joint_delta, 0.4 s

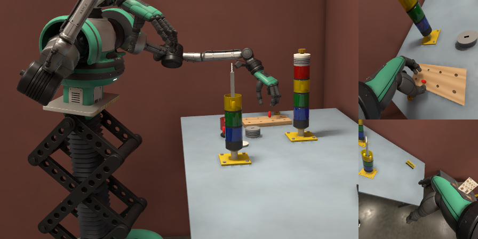R joints 29 73 29 120 82 -109 22, 379 -399 426, 0 0 -100, 100 0 0, 96, tips 15 -12 123, 21 106 124, 4 106 125, -13 107 122, -28 104 102. L joints 56 46 -37 60 77 -60 -35, 635 382 85, 0 -1 -100, -87 49 0, 42, tips 15 -18 125, 24 -75 126, 7 -75 125, -10 -40 66, -21 -39 59. Torso joints 237. Base. Camera 743 -1616 580, -23 94 -27, 97 23 -6

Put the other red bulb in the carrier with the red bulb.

Rt500500500i500500500r500500500 L516471499431499511452499t500500499i500500499m500500500r500499499l500500499
